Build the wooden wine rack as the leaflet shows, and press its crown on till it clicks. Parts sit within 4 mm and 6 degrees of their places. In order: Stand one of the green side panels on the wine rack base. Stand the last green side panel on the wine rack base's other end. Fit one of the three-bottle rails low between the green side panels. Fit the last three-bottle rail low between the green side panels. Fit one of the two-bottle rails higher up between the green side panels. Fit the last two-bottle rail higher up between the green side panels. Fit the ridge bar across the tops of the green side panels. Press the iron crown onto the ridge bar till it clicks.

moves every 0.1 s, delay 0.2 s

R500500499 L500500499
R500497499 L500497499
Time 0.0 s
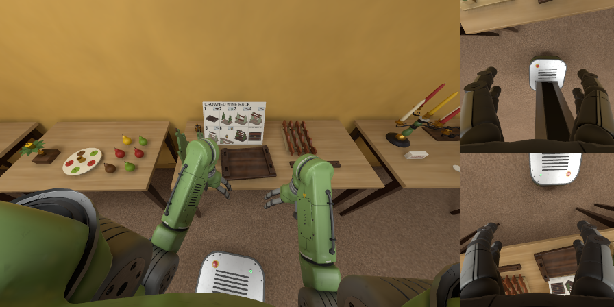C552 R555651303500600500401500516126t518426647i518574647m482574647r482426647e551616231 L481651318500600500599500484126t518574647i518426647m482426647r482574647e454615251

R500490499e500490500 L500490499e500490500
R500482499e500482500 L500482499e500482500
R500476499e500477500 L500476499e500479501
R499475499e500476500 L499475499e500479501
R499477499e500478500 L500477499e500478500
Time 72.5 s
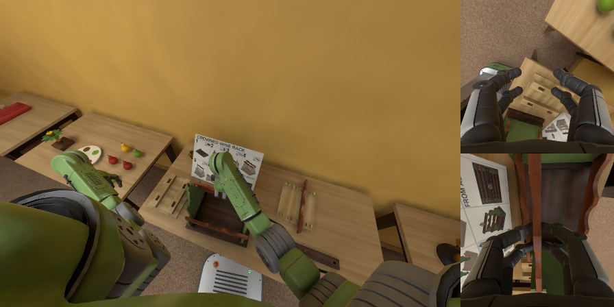C552 R492680329499600500472500404004t518490643i518510643m482510644r482490644e533630264 L360677326500600500485500599051t518533647i518466647m482466647r482534647e419624278

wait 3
Rt500528482i500457465m500456465r500544464
R501498498t500510495i500482491m500482491r500518491
Rt500499500i500500501m500500501r500500501
R501499499t500499500i500501500m500501500r500499500
Rt500499500i500501500m500501500
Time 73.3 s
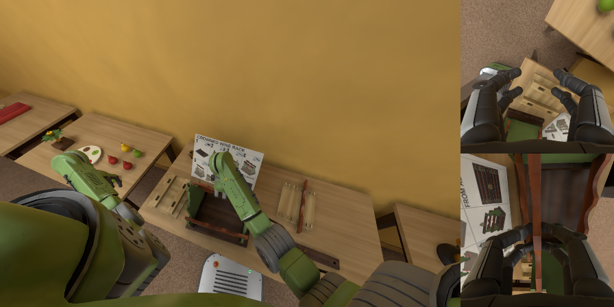C553 R493680329500600500472500404005t518490643i518510644m482510644r482490644e533630264 L360677326500600500485500599051t518533647i518466647m482466647r482534647e419624278

R501499499t500499499i500501499m500501499r500499499
R501491499t500495500i500505500m500506500r500494500
R501483499t500491502i500509501m500509501r500491501
R504480500i500509502m500508502r500491502
R510482501i500506502
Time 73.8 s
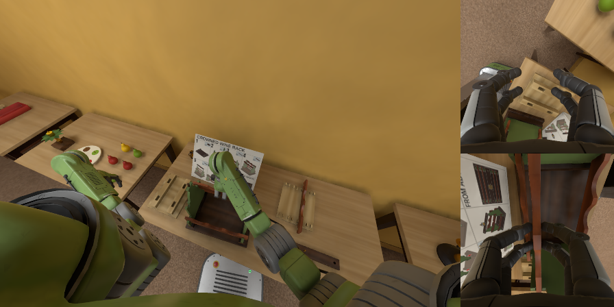C553 R493679329500600500472500404012t518485643i518514644m482514644r482486645e533629264 L360677326500600500485500599051t518533647i518466647m482466647r482534647e419624278

R521485505t500498501
R533488509
R543493511499497500500m500501500
R549496512500494500500
R552500511500489500500
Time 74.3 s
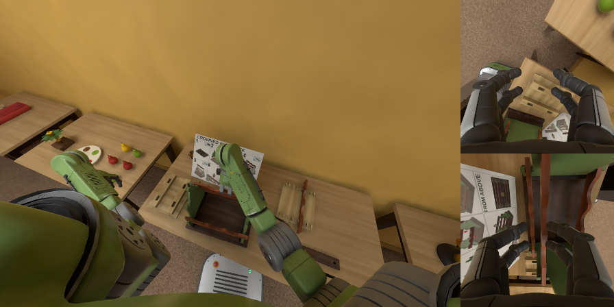C553 R501670331499600500473500404029t518477646i518523646m482522646r482477646e536626265 L360677326500600500485500599051t518533647i518466647m482466647r482534647e420624278

R551504509500485499500
R547508506500483499500
R543510504500482499500
R540512501500482499500
R537515499501482500500t500501500i500499500m500499500r500501500
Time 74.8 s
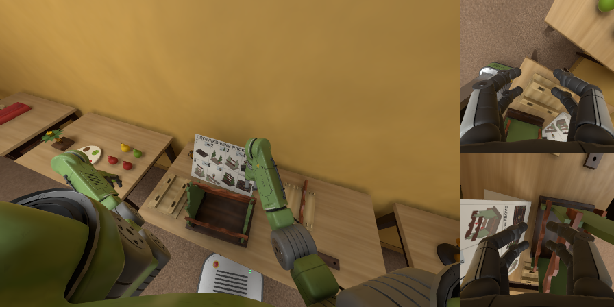C553 R527671337499600499494499400029t518477646i518523646m482523646r482477647e545625264 L360677326500600500485500599051t518533647i518466647m482466647r482534647e419624278

R534516498501482500500t500505499i500492498m500492498r500508498
R533516496500482499500t500501500i500499500m500499500r500501500
R532517495500482499500t500507498i500489497m500490497r500511497
R531517495501482500500t500498501i500503501m500503501r500497501
R530518495501482500500t500498501
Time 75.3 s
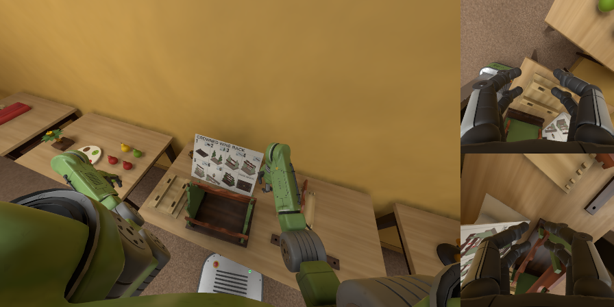C553 R547679337499600499528499404022t518480646i518518646m482518645r482481646e551627262 L360677326500600500485500599051t518533647i518466647m482466647r482534647e419624278

R530518494500482499500
R530518494500482499500
R531518494500482500500
R532517494501482500500
R534517493501482500500
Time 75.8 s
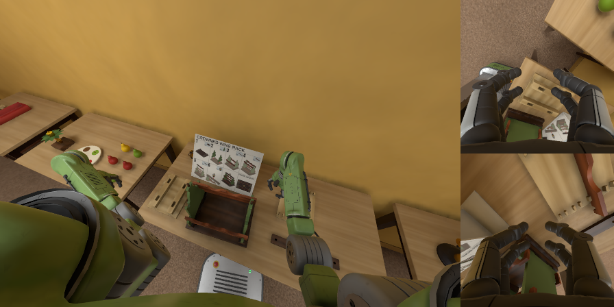C553 R563689335500600499559499419026t518479647i518521646m482521646r482479646e555629259 L360677326500600500485500599051t518533647i518466647m482466647r482534647e419624278

R536518493500482499500
R538519494500482499500
R542520493500482500500
R545520493501483500500
R544519493501487499500
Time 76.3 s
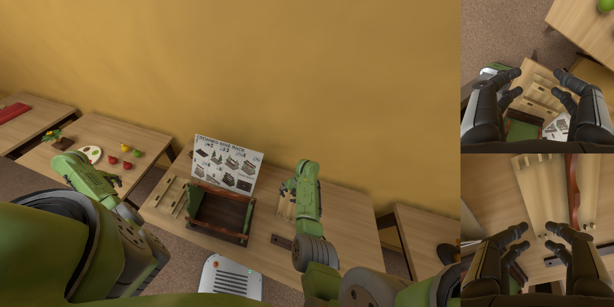C553 R582699332500600499583499444026t518479647i518521646m482521646r482479647e559630259 L359677326500600500485500599051t518533647i518466647m482466647r482534647e419624278

R539517494500492499500
R530512495
R521508496501499499500
R511504498
hold
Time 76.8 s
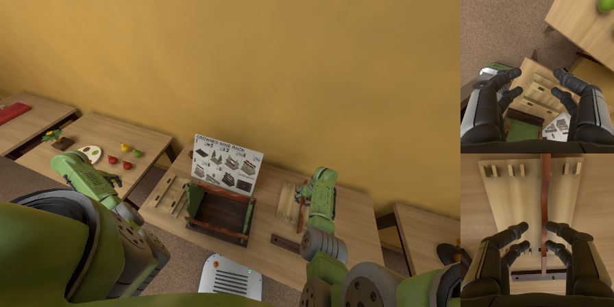C553 R603709329500600499592499461026t518479647i518521646m482521646r482479647e567631263 L359677326500600500485500599051t518533647i518466647m482466647r482534647e419624278

R500499499
hold
hold
hold
R500505499t500503499i500496499m500497499r500504499
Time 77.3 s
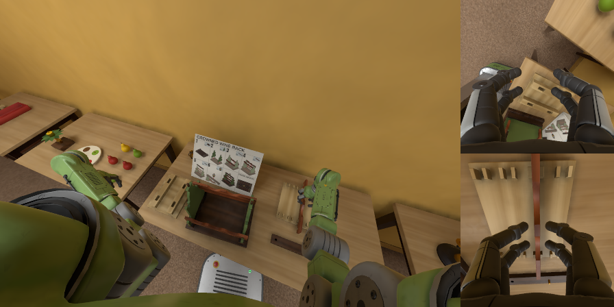C553 R606710329501600500592499462027t518479647i518521646m482521646r482479647e568631263 L359677326500600500485500599051t518533647i518466647m482466647r482534647e419624278

R500512499t500512496i500483494m500483494r500518494
R500518498500500501500t500503499i500496499m500496499r500505499
R501521498t500512496i500483494m500483494r500517494
R501519498t500497502i500505503m500505503r500495503
R500515498t500500503i500506503m500506503r500495503
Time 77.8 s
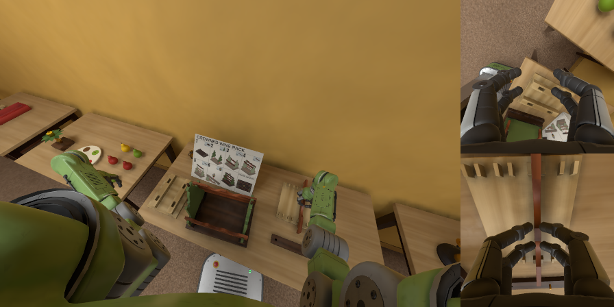C553 R605715329500600499592499462009t518486644i518511643m482511643r482489643e569632264 L359677326500600500485500599051t518533647i518466647m482466647r482534647e419624278

R499510498t500512495i500481491m500481491r500521490
Rt500532480i500455468m500455468r500545467
Rt500542465i500446445m500446446r500554445
R501499499t500540467i500448448m500448449r500552447
Rt500539468r500552448
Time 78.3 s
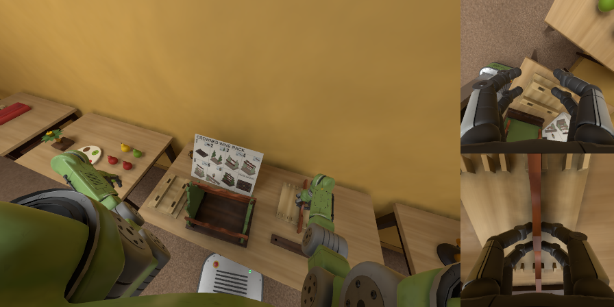C553 R605722328500600499592500462005t518489644i518511644m482511644r482489644e569633266 L359677326500600500485500599051t518533647i518466647m482466647r482534647e419624278

R501498499
R500493499t500538469
R500487499
R500482499
R500479499
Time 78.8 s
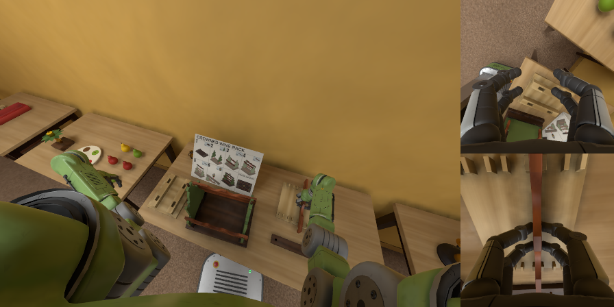C553 R605720328500600499592500462004t518490644i518511644m482511644r482490644e569633265 L359677326500600500485500599051t518533647i518466647m482466647r482534647e419624278

R501479499
R501484499
R500491499
hold
hold
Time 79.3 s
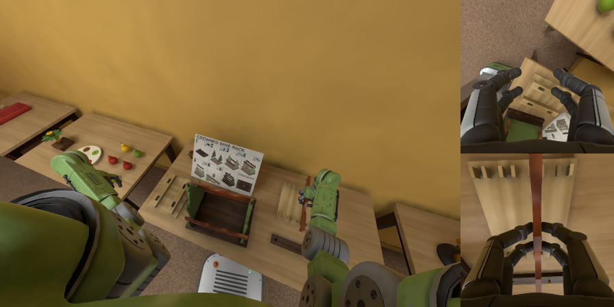C553 R605710329500600500592500462004t518490644i518511644m482511644r482490644e568631263 L359677326500600500485500599051t518533647i518466647m482466647r482534647e419624278

hold
B498502499
B492509494
B484519488
B476530481
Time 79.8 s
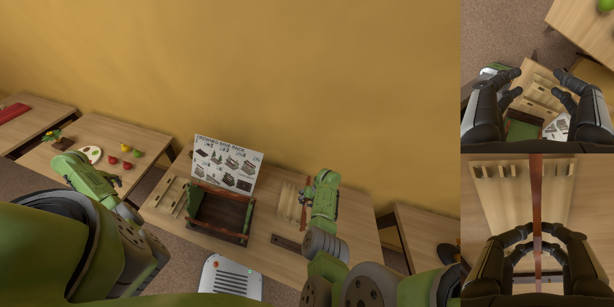C553 R605710328500600499592500462004t518490644i518511644m482511644r482490644e568631263 L359677326500600500485500599051t518533647i518466647m482466647r482534647e418624278

B469538477
B464544473
B461547471
R500499500 B460549470
B461547470
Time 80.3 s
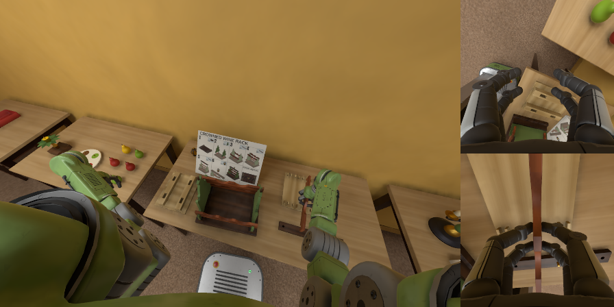C553 R605710328500600499592500462004t518490644i518511644m482511644r482490644e570631265 L359677325500600500485500599051t518533647i518466647m482466647r482534647e420624279

B464544472
B469539475
R502501500 B474532480
B481523486
B489512492
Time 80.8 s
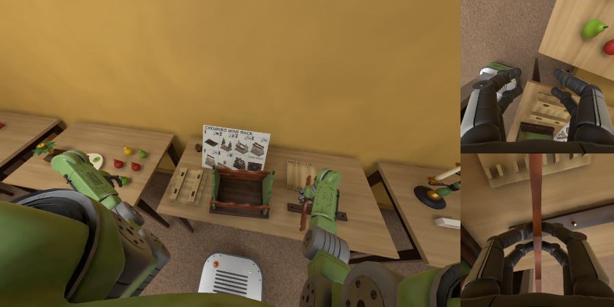C552 R606710329500600500592500462004t518490644i518511644m482511644r482490644e569631264 L360677327500600500485500599051t518533647i518466647m482466647r482534647e420624279

hold
hold
hold
hold
hold
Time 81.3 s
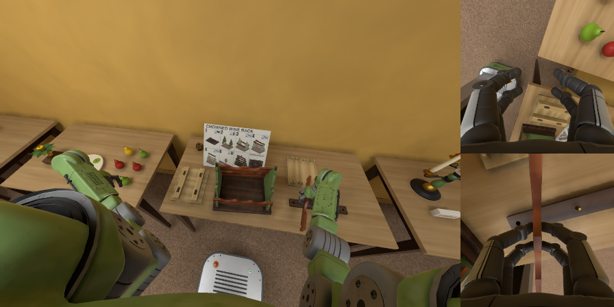C552 R606710329500600500592500462004t518490644i518511644m482511644r482490644e569631264 L360677326500600500485500599051t518533647i518466647m482466647r482534647e420624279

hold
hold
hold
hold
hold
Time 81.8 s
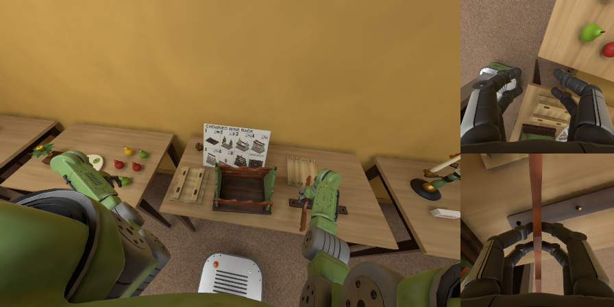C552 R606710329500600500592499462004t518490644i518511644m482511644r482490644e569631263 L360677326501600500485500599051t518533647i518466647m482466647r482534647e420624278

R496493498500501500500t500538471i500448448m500448449
R488485497500502500500
R479477496500505500500
R473471494500509500500
R468467493500513500500
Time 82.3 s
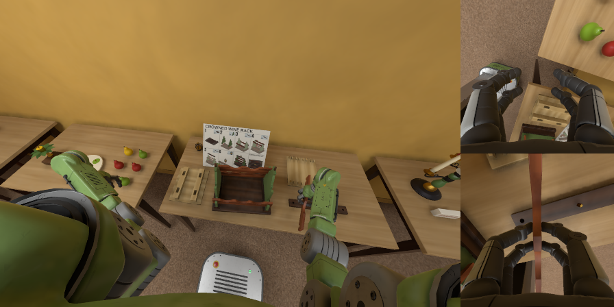C553 R602706328500600499591500460004t518490644i518511644m482511644r482490644e566631261 L359677326500600500485500599051t518533647i518466647m482466647r482534647e418624278

R465465493500516501500
R465465493500517501500
R466467493499518501500
R468469493499519501500
R470470493500518501500
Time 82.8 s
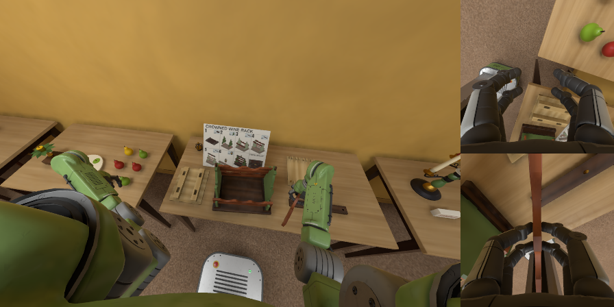C553 R586690325500600500580500440004t518490644i518511644m482511644r482490644e559629253 L359677326500600500485500599051t518533647i518466647m482466647r482534647e419624278

R470470494500518501500
R470471495499519501500
R470472496499519500500
R469473497499518500500
R467475500500518501500
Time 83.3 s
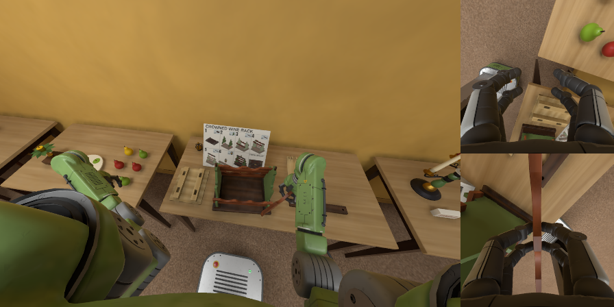C553 R567672322500600500551500414004t518490644i518511644m482511644r482490644e554626248 L359677326500600500485500599051t518533647i518466647m482466647r482534647e419624278

R464478502500518501500
R461482505500518501500e494488509 Le500501500
R457487509499518501500e492491514
R454494513499518501500e490495519
R452500516500517501500e488497521
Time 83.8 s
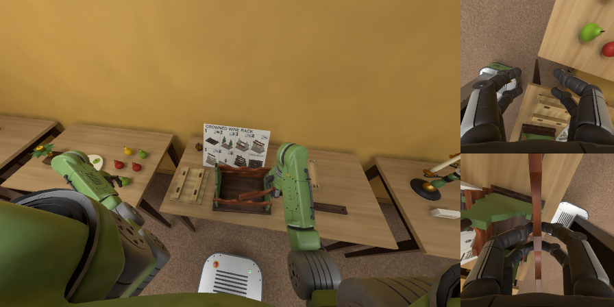C552 R547661324500600500520500402004t518490644i518511644m482511644r482490644e551621249 L359677326500600500485500599051t518533647i518466647m482466647r482534647e419625278

R454505517501514501500e486497520
R458509517501510501500e485503521 Le500499500
R466512514501505501500
R476514510
R489515505
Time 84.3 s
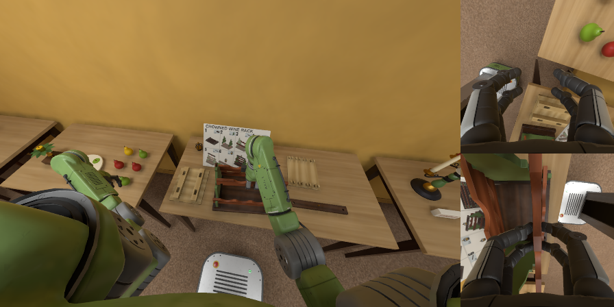C553 R523662333500600499494499400004t518490644i518511644m482511644r482490644e545619260 L360677326500600500485500599051t518533647i518466647m482466647r482534647e419624278

R498515501
R501510499
hold
hold
hold
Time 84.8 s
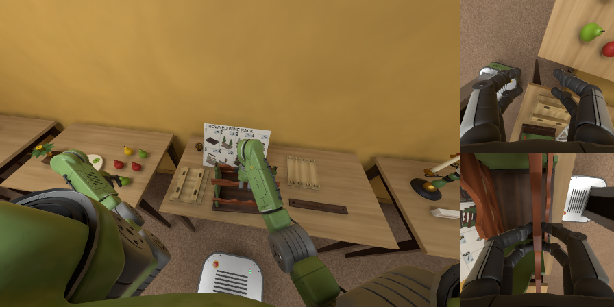C553 R518669335499600500494500400004t518490644i518511644m482511644r482490644e542623263 L360676326500600500485500599051t518533647i518466647m482466647r482534647e419624278

hold
R501500498499501500500
R500501498
R500503499
R500504499
R501504499
R501504499
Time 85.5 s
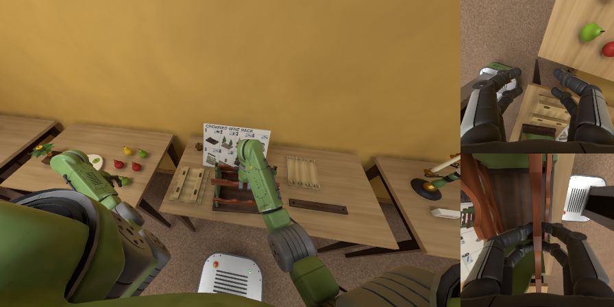C553 R518670335499600499493499400004t518490644i518511644m482511644r482490644e542623263 L360676326500600500485500599051t518533647i518466647m482466647r482534647e419624278

R501505499
R501505498
R501505498
R501505498
R501505499
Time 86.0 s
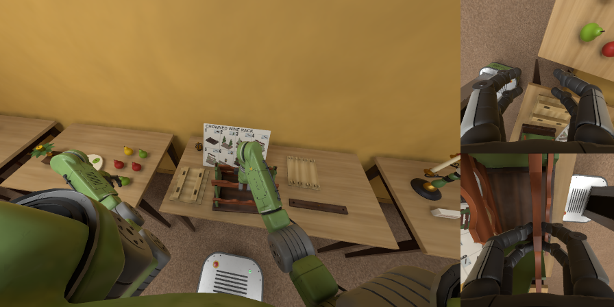C553 R518673335499600499493499400004t518490644i518511644m482511644r482490644e542625263 L360676326500600500485500599051t518533647i518466647m482466647r482534647e419624278

R501505499
R501504498
R501504498
R501505499
R500505499
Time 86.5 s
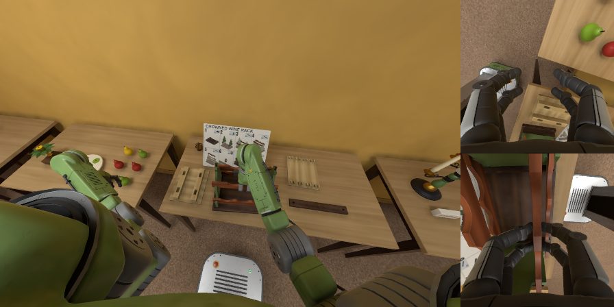C553 R518676335499600499493499400004t518490644i518511644m482511644r482490644e542626263 L360676326500600500485500599051t518533647i518466647m482466647r482534647e419624278

R501504499
R501504499
R501505499
R501504499
R501502498
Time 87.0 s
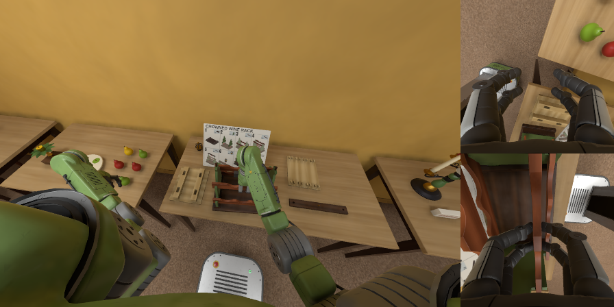C553 R518679335499600499493499400004t518490644i518511644m482511644r482490644e542627263 L360676326500600500485500599051t518533647i518466647m482466647r482534647e419624278

Rt500537472i500448447m500448448
hold
hold
R501501498499500500500t500521488i500466478m500467479r500533479
Rt500499500i500499500m500499500r500501500
Ri500501500m500501500r500499500
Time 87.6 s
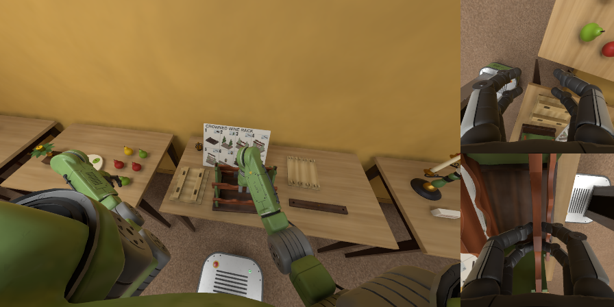C553 R518680335499600499493499400004t518490644i518511644m482510644r482490644e542628263 L360677326500600500485500599051t518533647i518466647m482466647r482534647e419624278

R501501499t500499500i500501500m500501500
Rt500499500i500501500m500501500r500500499
R501499498t500501500i500499500m500499500r500501500
R501492498t500493500i500506500m500506500r500493500
R501482499t500484501i500516501m500515501r500484501
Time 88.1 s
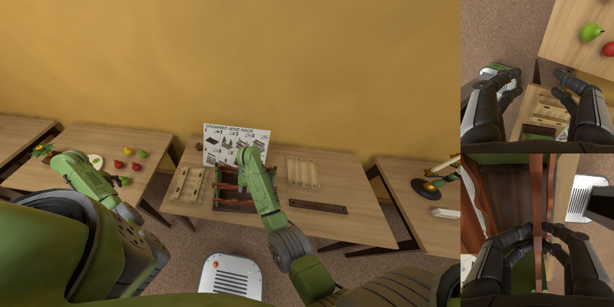C553 R518680335499600499493498400010t518487644i518513645m482513644r482487644e542628263 L360676326500600500485500599051t518533647i518466647m482466647r482534647e419624278

R504470500t500477501i500521501m500521501r500477501
R508462502t500480502i500520502m500520502r500479502
R516457507i500513501
R525457511m500507501
R533459513t500499500m500503500r500498500
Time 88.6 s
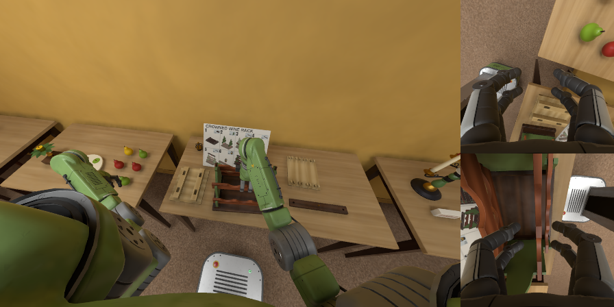C553 R520666336499600499493499400055t518463646i518534646m482534646r482465646e542623264 L360676326500600500485500599051t518533647i518466647m482466647r482534647e419624278

R538464514
R542470514500501500500
R545475512
R549484508500501499500
R552493504500501499500
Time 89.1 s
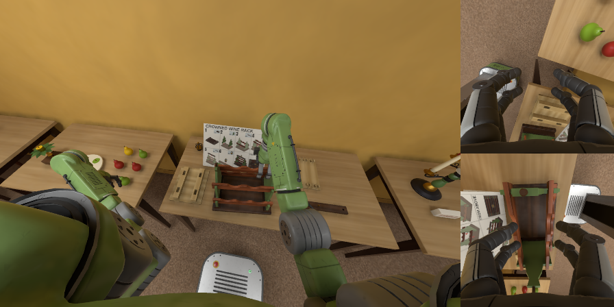C553 R539647344499600499493498400061t518461647i518538647m482539647r482461647e547609271 L360676326500600500485500599051t518533647i518466647m482466647r482534647e419624278

R551505498e517498498
R549516492500501500500
R546525488
R542530486501501499500
R539533485501502499500e510517487
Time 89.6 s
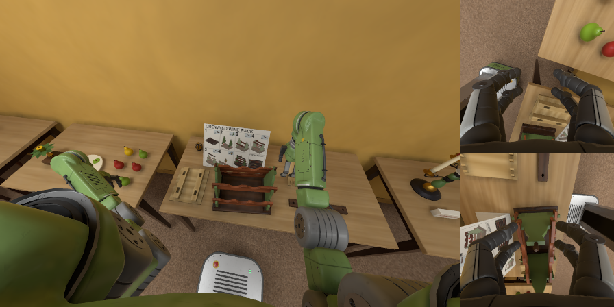C553 R563648344499600498491498400061t518461647i518538647m482539647r482461647e556606271 L360677326500600500485500599051t518533647i518466647m482466647r482534647e419624278

R537536484
R535538484500501499500
R534539485
R534539486500501499500
R535539487
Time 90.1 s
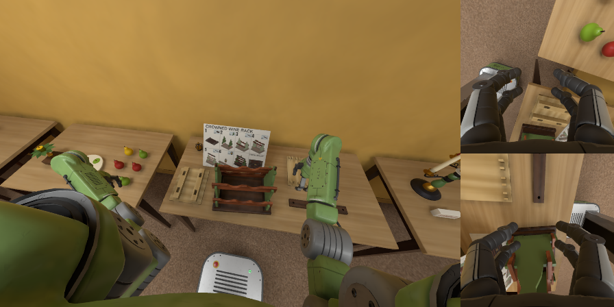C553 R586669336499600499489498401061t518461647i518538647m482539647r482461647e562616265 L359677326500600500485500599051t518533647i518466647m482466647r482534647e419624278

R536539489501501500500
R536538492501502500500
R536538494
R537538495
R537538496
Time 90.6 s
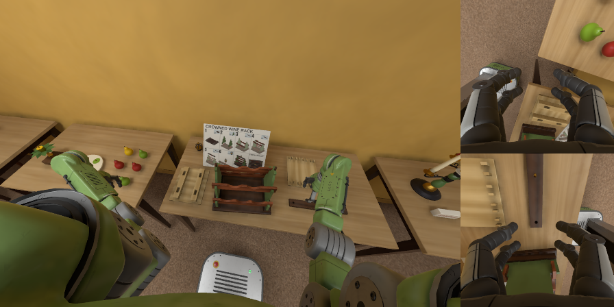C553 R605690331499600498486498401061t518461647i518538647m482539647r482461646e568624264 L359677326500600500485500599051t518533647i518466647m482466647r482534647e419624278

R537537496501501499500
R534535495
R529531495
R522523495
R515515496
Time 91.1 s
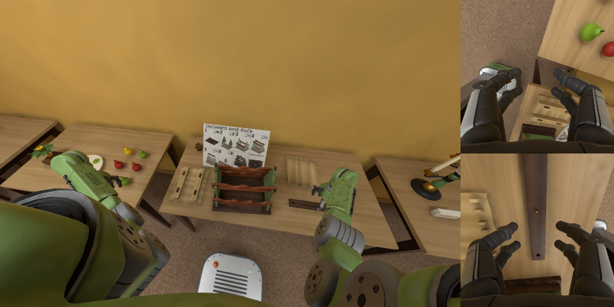C553 R623711329498600499485498401061t518461647i518538647m482539647r482461646e578627270 L359677326500600500485500599051t518533647i518466647m482466647r482534647e419624278

R508507497
hold
R500499499500500499500
hold
R499501500t500503500i500497500m500497500r500503500
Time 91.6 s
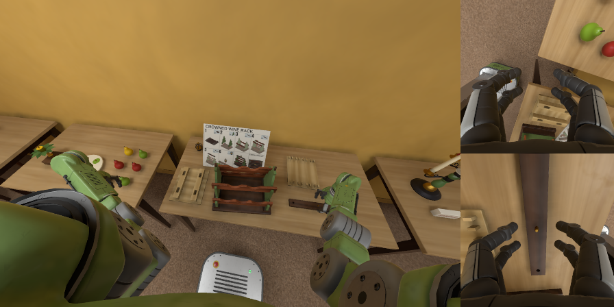C553 R629717327499600499485499401061t518461647i518538647m482539647r482461646e584626273 L359677326500600500485500599051t518533647i518466647m482466647r482534647e419624278

R500505500t500505499i500492499m500492499r500508499
R500510499t500523495i500468492m500468492r500532492
R500516499t500502500i500498500m500498500r500502500
R500520499501500499500t500514497i500481495m500481495r500519495
R501517500t500497502i500504503m500504503r500496503
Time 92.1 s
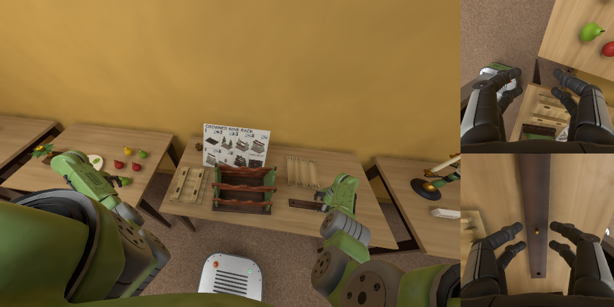C553 R629719328500600499485499401043t518469645i518528645m482529645r482471645e584626273 L359677326500600500485500599051t518533647i518466647m482466647r482534647e419624278

R500513500t500502501i500499502m500503502r500496502
R500513498t500500502i500502503m500503502
Ri500501503
Rt500504501m500503502
Rt500499500
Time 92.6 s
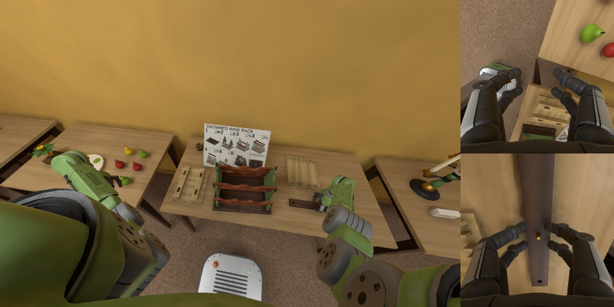C552 R631724330501600500485500401027t518475646i518519643m482526645r482475646e588626278 L360677327501600500485500599051t518533647i518466647m482466647r482534647e420624280

hold
Rm500503502
hold
R500512497t500512496i500488498m500486497r500518495
R500507497t500531485i500464481m500460481r500543478
R500500498t500544472i500448460m500444460r500557456
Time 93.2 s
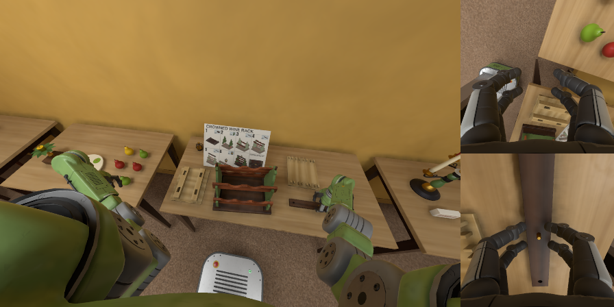C552 R631724330501600499485499401028t518475646i518519644m482526645r482473646e588625278 L360677327501600500485500599051t518533647i518466647m482466647r482534647e420624279

R499491497t500541471i500457461m500441454r500555453
R499482496t500537473i500473478m500438451r500552455
R500478498i500474480m500437449
R499481498
R499489498
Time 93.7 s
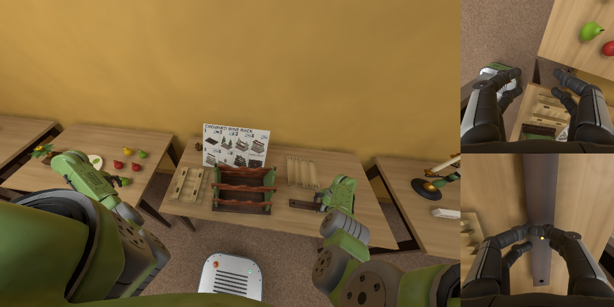C553 R628721327500600499485499401000t518486643i518494632m482529647r482483644e583627272 L359677326500600500485500599051t518533647i518466647m482466647r482534647e418624277

hold
hold
hold
hold
R500499499
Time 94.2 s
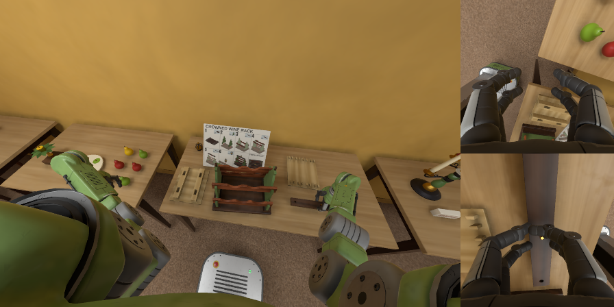C552 R629716328501600500485500401000t518486643i518495633m482529647r482483644e583627272 L359677326500600500485500599051t518533647i518466647m482466647r482534647e419624278

R500501499
R500507499
R500511499
R500512499
R500510499
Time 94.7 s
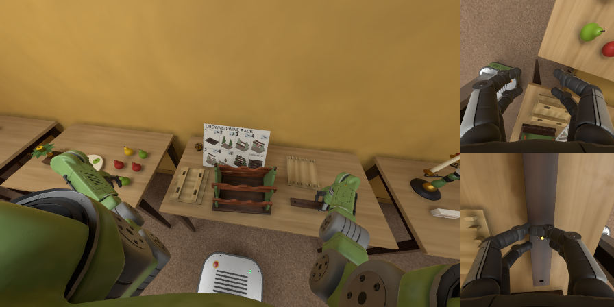C553 R629717328501600500485500401000t518486643i518495633m482529647r482483644e583627273 L359677326500600500485500599051t518533647i518466647m482466647r482534647e419624278

R500508499
R500505499
R500503499
Rt500532478i500478485m500440457r500548462
Rt500513493i500500503m500460482r500527486
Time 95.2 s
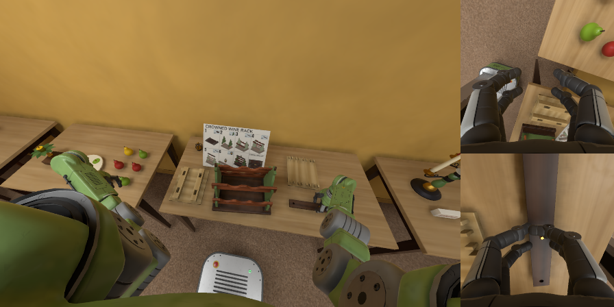C553 R629723328500600499485500401000t518486643i518495633m482529647r482483644e584627274 L359677326500600500485500599051t518533647i518466647m482466647r482534647e419624278

Rt500486502i500531513m500494498r500493501
R500498499t500476503i500543513m500509500r500479502
R500497499t500475504i500539510m500511500r500476502
Rt500485502m500514501
R500499499t500496500m500506500r500493500
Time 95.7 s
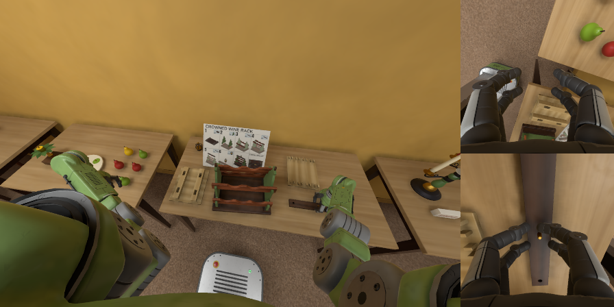C553 R629723328501600500485500401009t519482644i518507641m482527646r482480645e584627274 L359677326500600500485500599051t518533647i518466647m482466647r482534647e419624278

Rm500501500r500500501
Rr500502500
hold
R500499498
R500499497
R500499496
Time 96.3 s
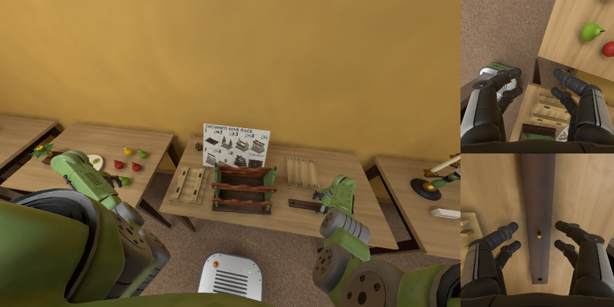C553 R629723328501600500485500401060t519462646i518538647m482538647r482462646e584627274 L359677326500600500485500599051t518533647i518466647m482466647r482534647e419624278

hold
R500500497
R500500497
R499500497
hold
